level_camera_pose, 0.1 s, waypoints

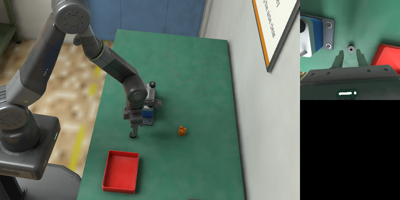R 4 1115 831, 0 100 0, 19 0 -98, 36. Base. Camera 1175, 5 75 66, 100 -6 0
R501779458500600500519500402036 B500500500

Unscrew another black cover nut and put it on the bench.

R502774460500600500502500400036
